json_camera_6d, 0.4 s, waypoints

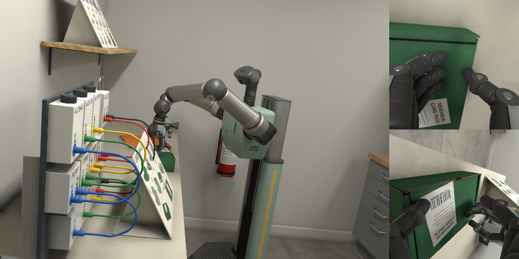R -151 60 1925, 22 79 -57, 38 -61 -70, 68, tips 0 -42 145, 23 102 129, 0 43 147, -23 101 130. L -220 109 1776, -27 95 17, -93 -21 -30, 20, tips 0 20 145, 23 -18 147, 0 -18 147, -23 -18 147. Base. Camera 1451, 13 -97 -21
{"right": {"position": [-0.151, 0.060, 1.925], "rotation": [0.901, 0.063, 0.430, 0.375, -0.611, -0.697], "gripper": 0.068, "thumb": [0.000, -0.042, 0.145], "index": [0.023, 0.102, 0.129], "middle": [0.000, 0.043, 0.147], "ring": [-0.023, 0.101, 0.130]}, "left": {"position": [-0.220, 0.109, 1.776], "rotation": [0.255, 0.238, -0.937, -0.930, -0.206, -0.305], "gripper": 0.020, "thumb": [0.000, 0.020, 0.145], "index": [0.023, -0.018, 0.147], "middle": [0.000, -0.018, 0.147], "ring": [-0.023, -0.018, 0.147]}, "base": [0.000, 0.000, 0.000]}

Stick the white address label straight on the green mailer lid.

{"right": {"position": [-0.151, 0.064, 1.921], "rotation": [0.900, 0.061, 0.432, 0.374, -0.618, -0.691], "gripper": 0.073, "thumb": [0.000, -0.048, 0.146], "index": [0.023, 0.102, 0.129], "middle": [0.000, 0.043, 0.147], "ring": [-0.023, 0.103, 0.129]}, "left": {"position": [-0.222, 0.124, 1.781], "rotation": [0.256, 0.232, -0.939, -0.930, -0.207, -0.305], "gripper": 0.028, "thumb": [0.000, 0.020, 0.146], "index": [0.023, -0.027, 0.149], "middle": [0.000, -0.025, 0.150], "ring": [-0.023, -0.030, 0.151]}, "base": [0.000, 0.000, 0.000]}
